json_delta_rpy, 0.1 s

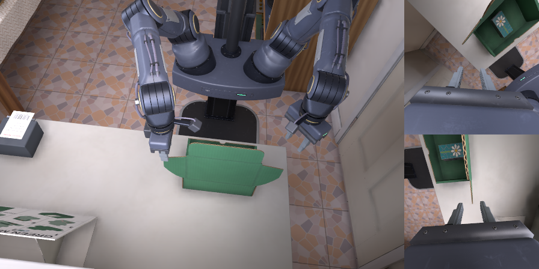R 607 -167 1003, -2 5 -100, 100 1 -2, 40. L 540 194 1024, -1 -3 -100, -74 -67 3, 40. Base. Camera 1084 -56 1790, -57 -2 -82, -11 99 5

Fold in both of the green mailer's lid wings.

{"right": {"position": {"x": 0.4, "y": 0.3, "z": -0.1}, "rotation": {"roll": 0.0, "pitch": 0.2, "yaw": 0.0}}, "left": {"position": {"x": 12.5, "y": -6.0, "z": -0.2}, "rotation": {"roll": -0.3, "pitch": -0.1, "yaw": -7.4}}}
